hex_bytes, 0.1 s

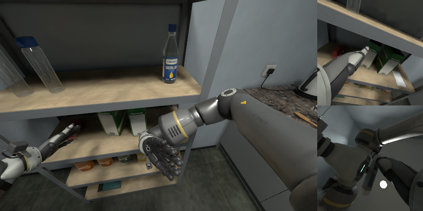R -41 257 102, -49 -44 -75, 82 -52 -23, 24, tips 46 87 63, 22 118 85, 4 129 85, -15 122 82, -33 102 73. L -280 364 246, 78 51 36, 48 -13 -87, 24, tips 47 -87 63, 22 -118 85, 3 -129 85, -15 -122 82, -33 -101 74. Camera 1414, 0 62 78, 100 0 0

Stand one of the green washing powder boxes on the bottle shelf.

7BD75C735861706945B478008008008008008008008008008008008008008008007C57E18B286B876844B25800800800800800800800800800800800800800800800
